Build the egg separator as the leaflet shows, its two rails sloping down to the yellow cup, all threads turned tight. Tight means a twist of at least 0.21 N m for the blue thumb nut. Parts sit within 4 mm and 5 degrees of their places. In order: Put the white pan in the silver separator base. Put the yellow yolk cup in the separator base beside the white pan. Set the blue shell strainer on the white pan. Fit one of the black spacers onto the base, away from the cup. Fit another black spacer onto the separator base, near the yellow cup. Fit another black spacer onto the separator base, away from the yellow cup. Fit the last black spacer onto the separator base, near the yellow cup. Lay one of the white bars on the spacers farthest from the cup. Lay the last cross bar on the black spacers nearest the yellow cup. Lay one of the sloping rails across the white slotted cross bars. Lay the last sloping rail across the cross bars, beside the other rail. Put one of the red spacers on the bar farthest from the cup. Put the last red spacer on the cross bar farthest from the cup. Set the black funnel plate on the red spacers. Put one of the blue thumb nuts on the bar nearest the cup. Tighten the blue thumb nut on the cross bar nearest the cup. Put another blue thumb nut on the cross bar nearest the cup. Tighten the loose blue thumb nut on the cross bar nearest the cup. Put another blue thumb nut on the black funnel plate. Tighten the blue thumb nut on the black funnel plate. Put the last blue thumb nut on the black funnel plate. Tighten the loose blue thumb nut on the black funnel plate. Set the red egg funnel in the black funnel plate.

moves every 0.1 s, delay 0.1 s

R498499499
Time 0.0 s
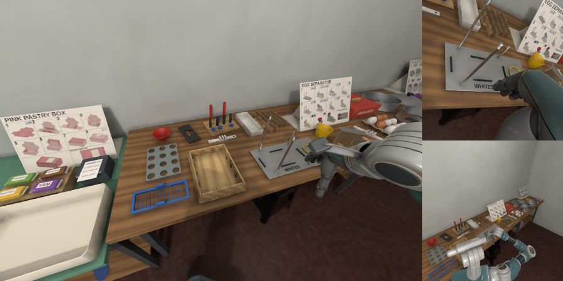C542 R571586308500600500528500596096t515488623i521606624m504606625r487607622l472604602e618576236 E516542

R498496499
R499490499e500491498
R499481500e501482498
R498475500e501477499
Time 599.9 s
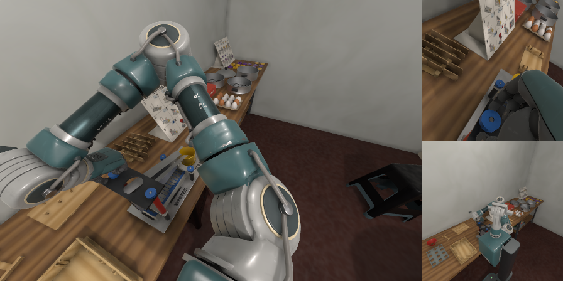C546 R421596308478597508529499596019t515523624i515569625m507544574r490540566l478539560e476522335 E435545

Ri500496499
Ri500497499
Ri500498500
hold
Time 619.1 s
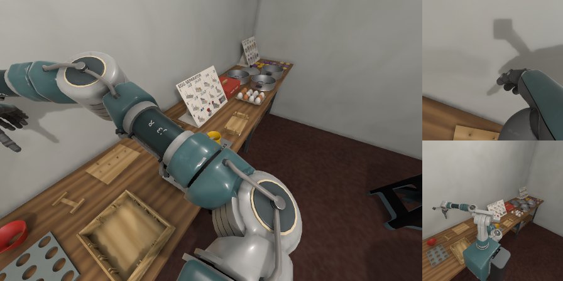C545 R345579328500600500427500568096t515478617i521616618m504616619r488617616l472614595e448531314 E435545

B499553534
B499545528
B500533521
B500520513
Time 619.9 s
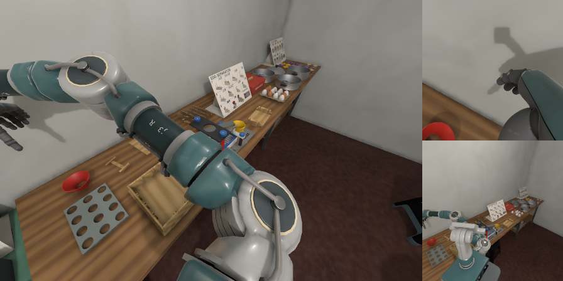C545 R345579329500600500427500568096t515478617i521616618m504616619r488617616l472614595e448531316 E435545

hold
hold
hold
hold
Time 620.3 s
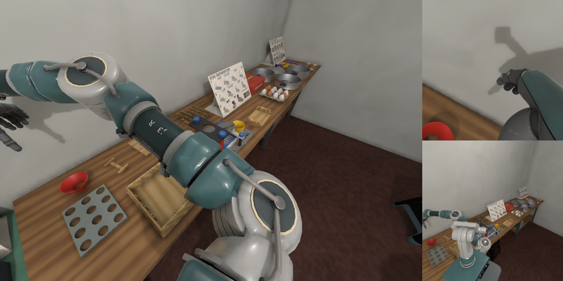C545 R345579329500600500427500568096t515478617i521616618m504616619r488617616l472614595e448531315 E435545

hold
hold
hold
E511500
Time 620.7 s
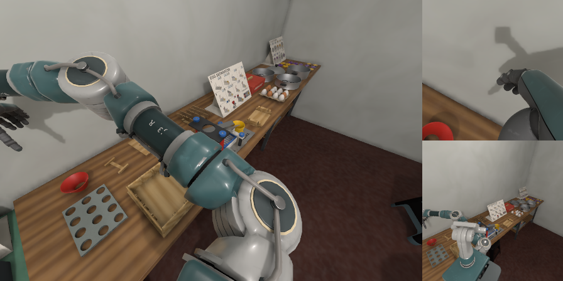C545 R345579329500600500427500568096t515478617i521616618m504616619r488617616l472614595e448531315 E435545

E535500
E568500
E602500
E629500
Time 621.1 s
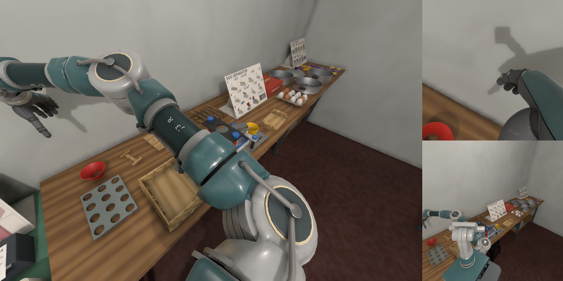C545 R362579351500600500438500578096t515478617i521616618m504616619r488617616l472614595e461531321 E444545

E644500
E645500
E631500
E605500
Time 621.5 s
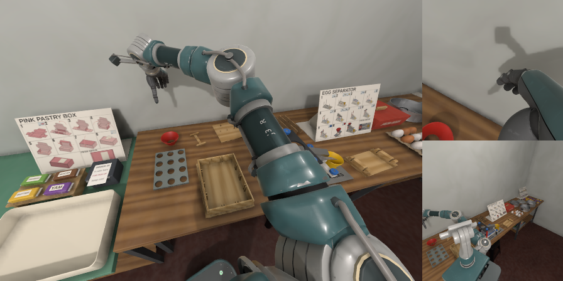C546 R449579405500600500490500600096t515478617i521616618m504616619r488617616l472614595e516531327 E477545

E568500
hold
hold
hold
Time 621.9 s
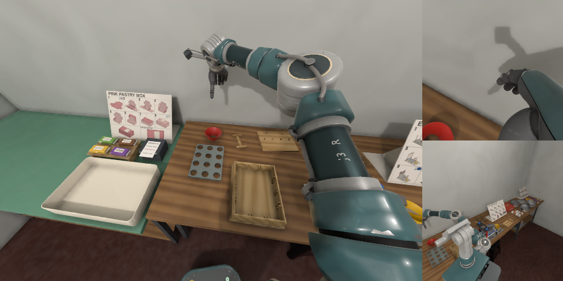C545 R502579412500600500520500598096t515478617i521616618m504616619r488617616l472614595e544531317 E493545

hold
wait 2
R499520498
R498541498
R498555498
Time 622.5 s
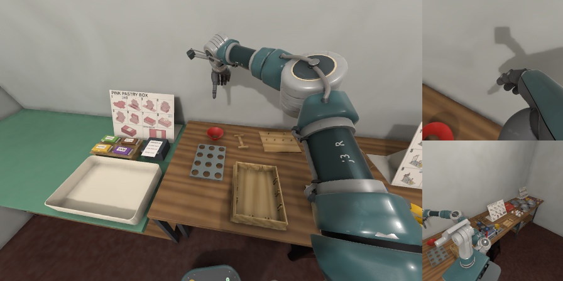C545 R504581412500600500521500598096t515478617i521616618m504616619r488617616l472614595e545531317 E494545

R497553499
R497552498
R497552498
R498550498
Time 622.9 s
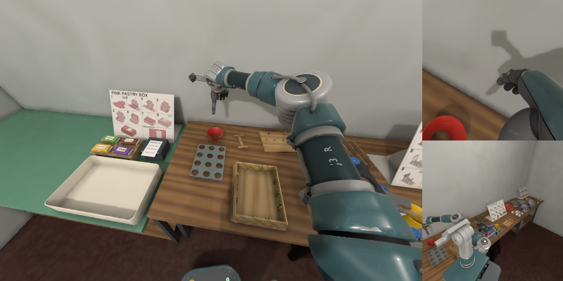C546 R503603412500600500521500598096t515478617i521616618m504616619r488617616l472614595e546541319 E494545

R498548498
R498542498501500499500
R498535498
R498527498
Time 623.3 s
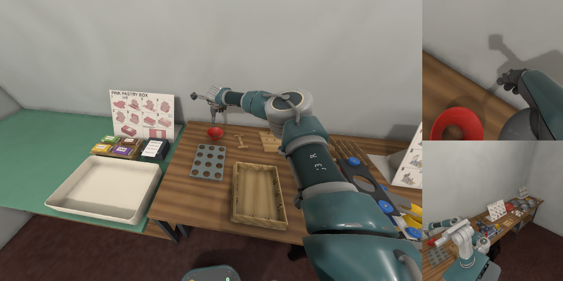C546 R503623411500600500520500598096t515478617i521616618m504616619r488617616l472614595e544551320 E494545

R499521498
R499513498
hold
R500499499500500500500
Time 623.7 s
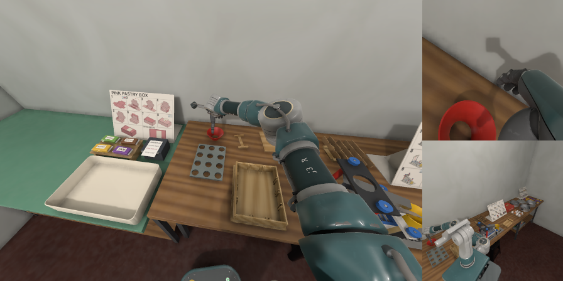C546 R502632411500600500520500598096t515478617i521616618m504616619r488617616l472614595e542556321 E494545

hold
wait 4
R500499498
hold
hold
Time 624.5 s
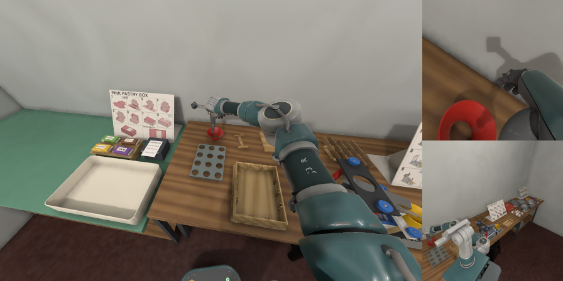C546 R502632411500600500520500598096t515478617i521616618m504616619r488617616l472614595e542556321 E494545

hold
R497510495
R495521493
R495525493
R498520497
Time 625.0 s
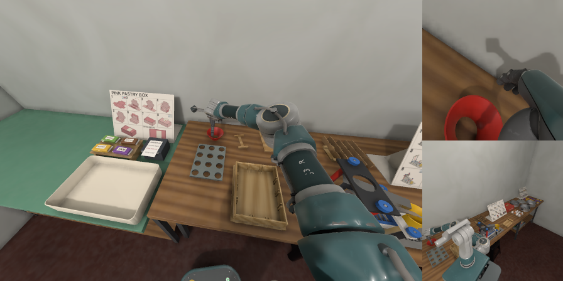C545 R501637410500600500520500598096t515478617i521616618m504616619r488617616l472614595e541558321 E494545

R499516498
R499514498
R499511498
R500510498
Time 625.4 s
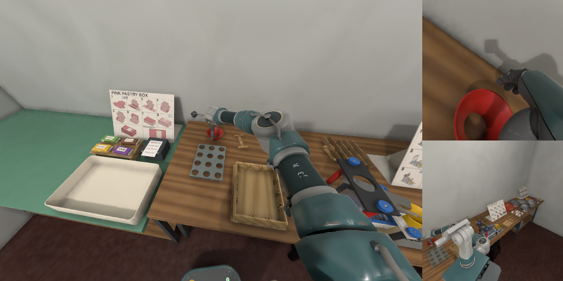C546 R501644410500600500520500598096t515478617i521616618m504616619r488617616l472614595e539563320 E494545

R500506498
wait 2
R499499498
hold
Rt500506503i500492504m500495503r500494504l500495504
Rt500512506i500487507m500489506r500488506l500490507
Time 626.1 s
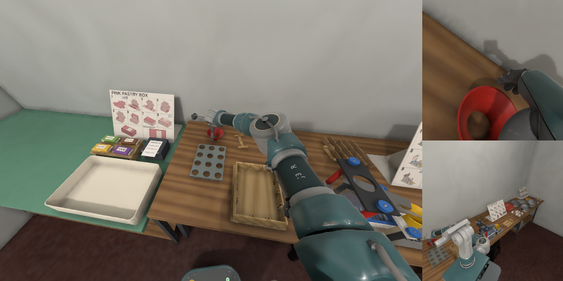C545 R501646410500600500520500598096t515478617i521616618m504616619r488617616l472614595e539565320 E494545

Ri500487506m500488505r500487505l500490507
Rt500509504i500488503m500488503r500488502l500490506
Rt500504501i500493501m500489501r500489501l500492504
Rt500502501i500497501m500500501r500494500l501495502
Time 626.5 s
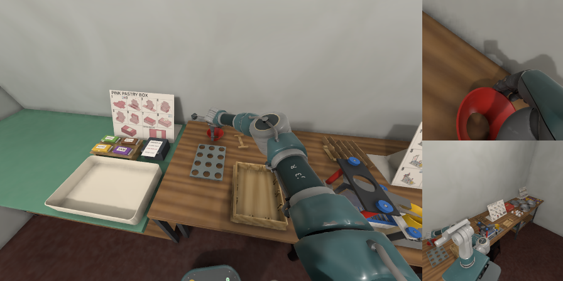C545 R501646410500600500520500598096t515487623i521603625m504603625r488603621l472602603e539565320 E494545

Rt500509503i500497502m500503500
Rt501514504i500494502m500501500
Rt500514504i500491502m500498500r500498500
Rt500514504i500489502m500496500l500500501
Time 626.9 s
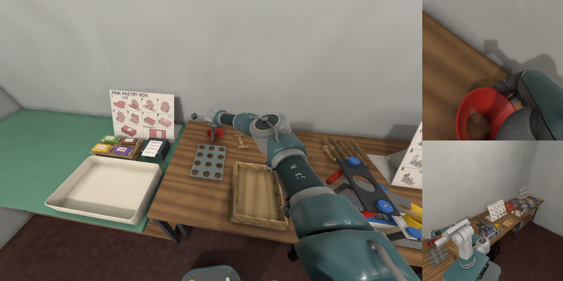C545 R501646410500600500520500598096t515488623i521604625m504602626r488598621l473597606e539565320 E494545

Rr500497501l500499501
Ri500491502
Rm500498500
E498500
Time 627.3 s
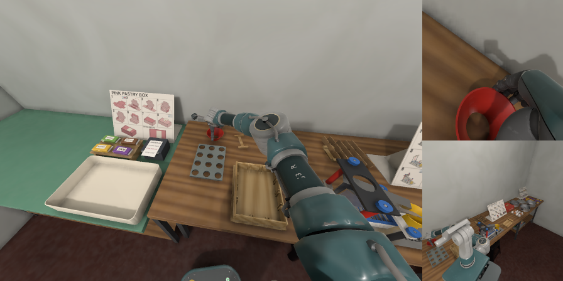C545 R501646410500600500520500598096t515488623i521602625m504600626r487597622l472597606e539565320 E494545

E482500
E454500
E418500
E388500
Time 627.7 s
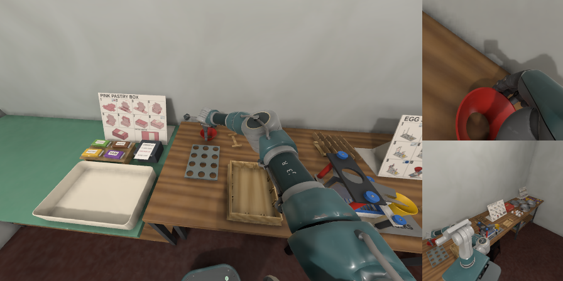C545 R485646409500600500511500599096t515488623i521602625m504600625r487597622l473596606e530565324 E489545

E370500
E370500
E386500
E419500
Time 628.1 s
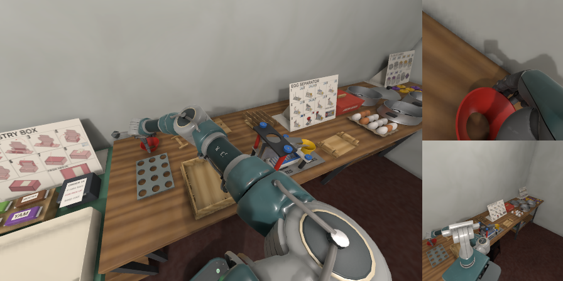C545 R399646380500600500461500592096t515488623i521602625m504600625r487597622l473596606e480565328 E460545

hold
hold
hold
hold
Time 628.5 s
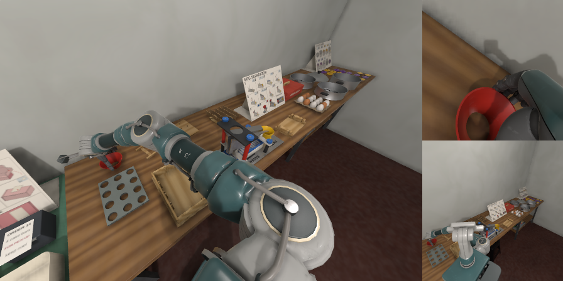C545 R369646356500600500443500582096t515488623i521602625m504600625r487597622l473596606e460565322 E447545

hold
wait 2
R501492498
R501482498
R500464499
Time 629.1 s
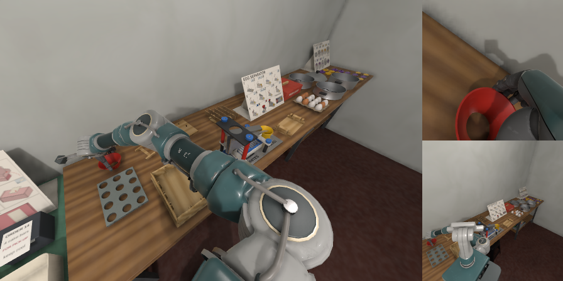C545 R369645355500600500442500582096t515488623i521602625m504600625r487597622l473596606e460565322 E447545

R501450499
R501441498
R502441497i499491502r501499500
R505443498499500500500e509468505
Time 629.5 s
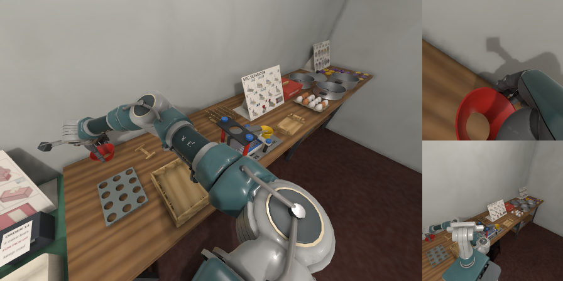C545 R369625355500600500442500582096t515488623i521602625m504600625r487597622l473596606e463553325 E447545

R510445501499501500500e512468506
R523453504499505501500
R537463507498508501500
R549476511498510501500
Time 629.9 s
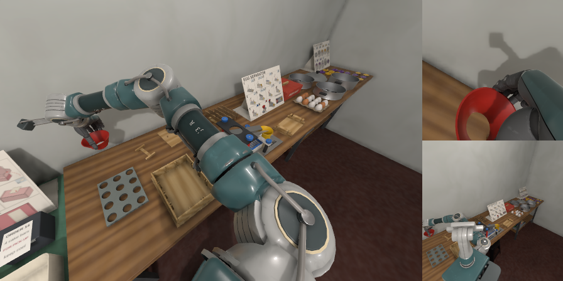C545 R375605357499600499446500584096t515488623i521602625m504601625r488597622l473596606e470540329 E447545

R554484513498511501500
R555489513498511501500
R555489512497511501500
R555489512497511500500
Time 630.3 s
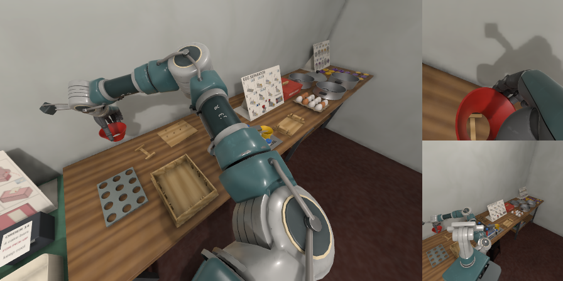C546 R396598362496600497459501591096t515488623i521602625m504601625r488597622l473596606e488531337 E447545

R555489512497511500500
R555489512498511501500
R555489513498512501500e548497506
R555489513497512501500e547500504
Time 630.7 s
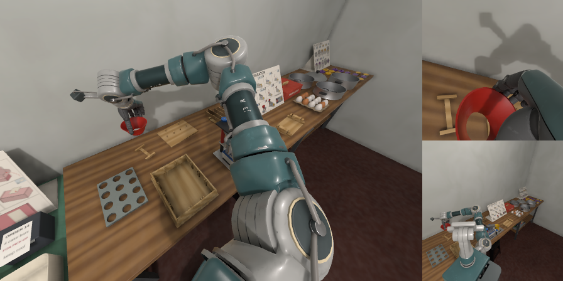C546 R418594367494600494473504596096t515488623i521602625m504601625r488597622l473596606e508529343 E447545

R555489512497511500500e548508504
R555490512497511500500e548517504
R555490512498511501500e549516500
R555489512498511501500
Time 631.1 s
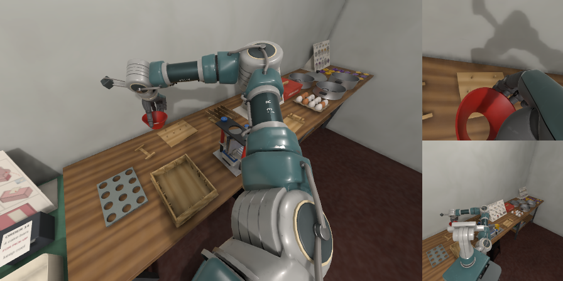C546 R439589373491599492489507599096t515488623i521602625m504601625r488597622l473596606e527531344 E447545

R555488512498511501500
R555489512497511501500
R555489512497511501500
R555489512497512501500
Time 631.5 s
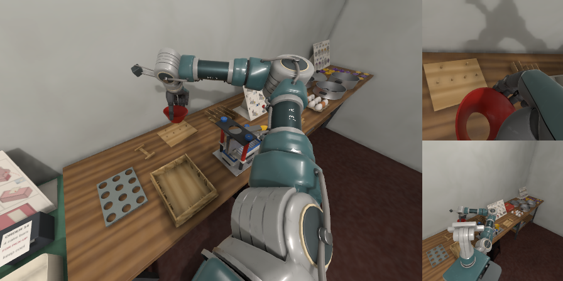C546 R461585379487599491504510599096t515488623i521602625m504601625r488597622l473596606e546538342 E447545

R554489511498511500500
R554489511498511500500
R554488511498511501500
R555488512497511501500
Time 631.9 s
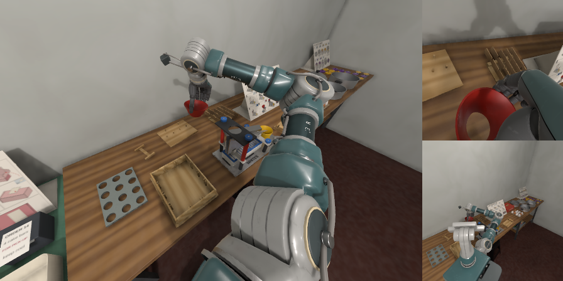C546 R483580384484598490520513597096t515488623i521602625m504601625r488597622l473596606e560547337 E447545

R555489512497511501500
R554489512498511501500
R554489511498512501500
R554488511498511501500
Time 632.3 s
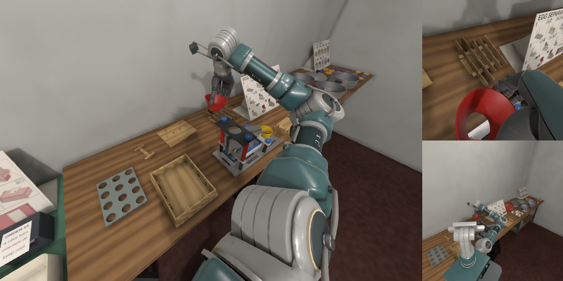C546 R505576390481598489535517592096t515488623i521602625m504601625r488597622l473596606e570557332 E447545

R554488511498511501500e508518492
R554489511498511500500
R552490509498511500500
R543493499499511498500
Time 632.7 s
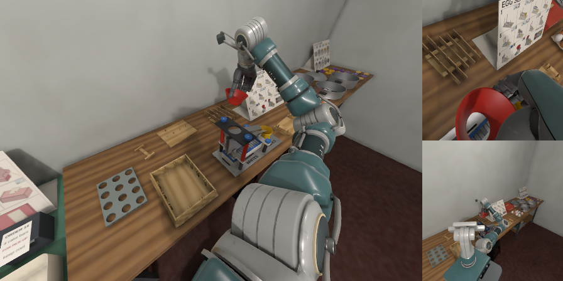C546 R526571395477597490549520585096t515488623i521602625m504601625r488597622l473596606e573564329 E447545

R533496487500510496500e512504489
R513501474502507493500e517498485
R493505466503503492500e517490485
R478508461503501491500e515484487
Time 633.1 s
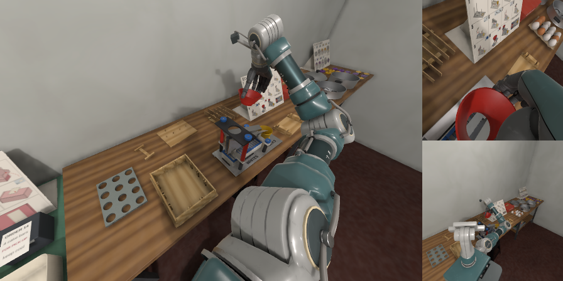C546 R537571390482598493559516579096t515488623i521602625m504601625r488597622l473596606e578566324 E447545

R473509460503500492500e513479489
R473511460503500492500
R475511463503499492500
R478511468502499493500
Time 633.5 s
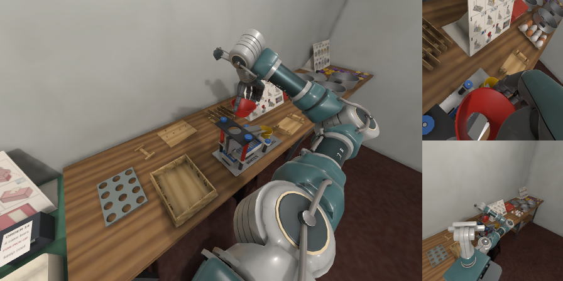C545 R528575374493600498561505579096t515488623i521602625m504601625r488597622l473596606e583559320 E447545

R484513477501499496500
R490515486500500498500e503482495
R496515493e505484493
R499514497e505487493
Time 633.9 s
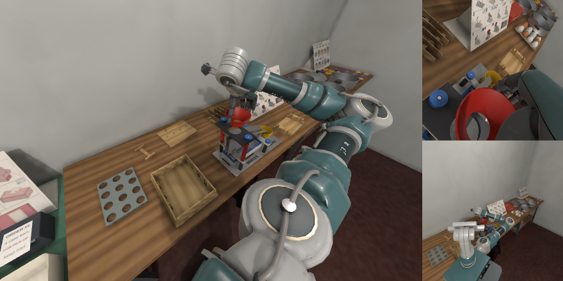C545 R523581366499600500561500580096t515488623i521602625m504601625r488597622l473596606e584552320 E447545

R500512499t500512503m501497501r499498500e504493494
R499510499e504493495
R499506498
hold
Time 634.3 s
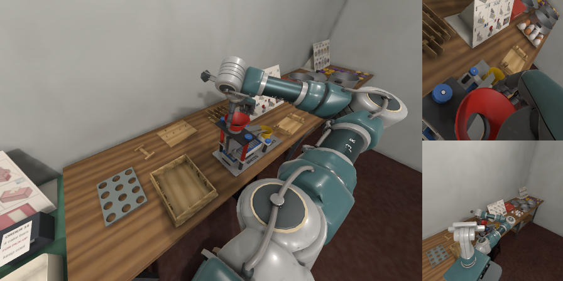C545 R522586366499600500560501580096t515488623i521602625m505600626r487597622l473596606e585548318 E447545

R500500499
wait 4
R498499499
hold
hold
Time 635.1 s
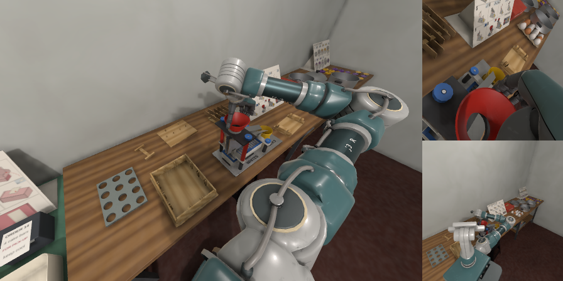C545 R522586366499600499560501580096t515488623i520602625m505600626r487597622l473596606e585547318 E447545

hold
R500503500501500500500t500513503i500492502m499498500r501498500
R500505501502500501500
R500504500
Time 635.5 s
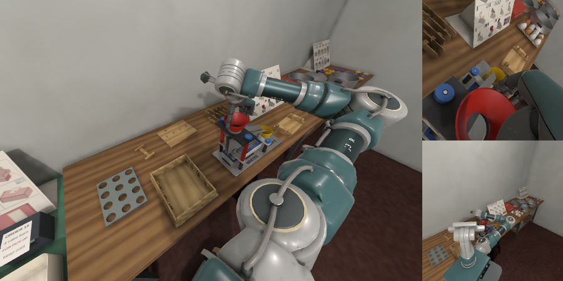C545 R522587367499600500560501580096t515488623i521602625m504600626r487597622l473596606e585547318 E447545

hold
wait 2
R500501499
R500503499
R500505499
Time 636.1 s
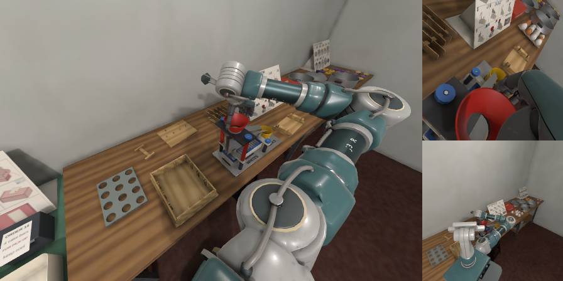C545 R522588367498600501560500580096t515488623i521602625m504600626r488597622l473596606e585547317 E447545

R499505499
R499505499500499501500
R499505498
R500505498
